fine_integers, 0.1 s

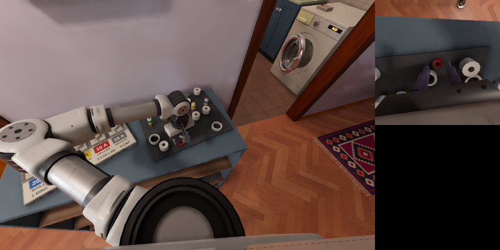R 589 5 847, -1 0 -100, -48 88 1, 39. Base. Camera 244 -5 1419, 60 -4 -80, -6 -100 0
58853,462,84694,7783,-30302,-96,3902,0,0,0

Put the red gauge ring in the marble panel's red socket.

58851,463,83194,7796,-30311,-86,3902,2,0,0
